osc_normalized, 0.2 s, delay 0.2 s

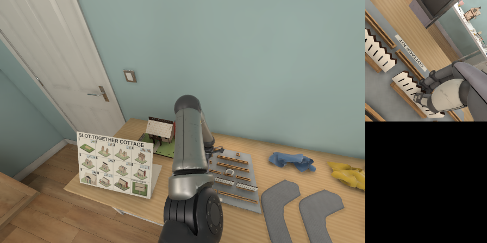R 44 -432 47, 0 0 -100, -1 100 0, 0, tips 13 34 104, 20 46 105, 6 46 105, -8 34 52. Base. Head -75 40. Camera 72 -85 710, 20 -74 -64, -96 -27 0

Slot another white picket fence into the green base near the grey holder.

[0.002, 0.001, 0.125, 0.000, 0.000, 0.000, 1.00, 0.000, 0.000, 0.000, 0.000, 0.000, 0.000, 0.000, 0.000, 0.000, 0.000, 0.000, -0.006, 0.000, 0.000, 0.000, 0.000, 0.000]
